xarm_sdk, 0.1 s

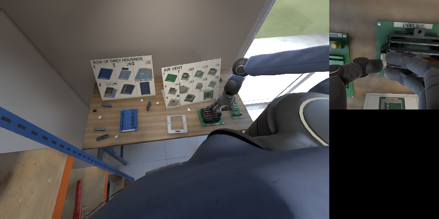R 372 -610 922, -3 -8 -100, 36 93 -9, 2, tips 0 -13 158, 15 11 160, -15 11 160. Camera 114 -43 1720, 47 -24 -85, -47 -88 0
arm.set_servo_cartesian([372.5, -609.8, 922.0, -174.9, 0.0, 159.0])
arm.set_gripper_position(10)
arm.move_thumb(0.0, -13.0, 158.1)
arm.move_index(15.2, 11.3, 160.2)
arm.move_middle(-15.2, 11.5, 159.6)

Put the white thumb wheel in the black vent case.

arm.set_servo_cartesian([372.1, -609.1, 920.4, -175.0, 0.1, 159.0])
arm.set_gripper_position(0)
arm.move_thumb(0.0, -10.9, 156.7)
arm.move_index(15.2, 8.6, 158.7)
arm.move_middle(-15.2, 8.2, 157.6)
